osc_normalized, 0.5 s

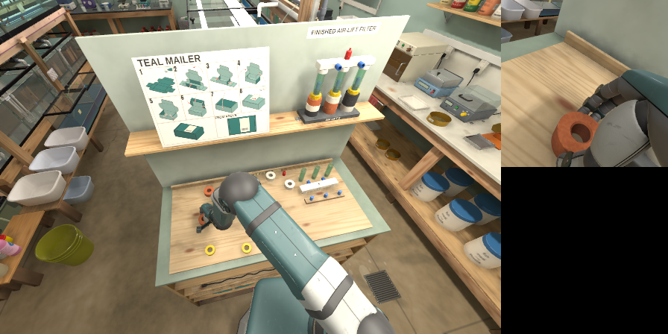R 385 512 911, -11 30 -95, 82 56 9, 47, tips 16 15 124, 21 77 125, 4 77 125. Base. Head 14 49. Camera 15 191 1808, 63 15 -76, 23 -97 0

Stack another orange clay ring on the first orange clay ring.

[0.017, -0.014, 0.258, 0.000, 0.000, 0.000, 0.32, -0.001, -0.009, 0.007, 0.000, 0.000, 0.000, 0.000, 0.000, 0.000, 0.000, 0.000, 0.000, 0.000, 0.000]
